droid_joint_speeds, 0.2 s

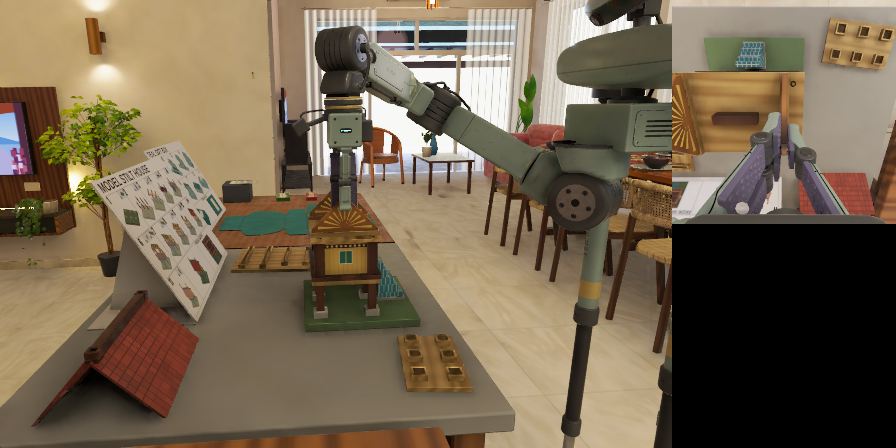R joints 47 116 -73 95 -62 103 55, 691 57 222, 0 0 -100, 0 100 0, 5. Torso joints 582. Base. Camera 762 872 384, -7 -97 -24, -100 7 -2

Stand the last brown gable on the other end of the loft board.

[0.00, -0.01, -0.01, 0.00, 0.00, -0.01, 0.00, 1.00, -0.001, 0.000, 0.000, 0.00]
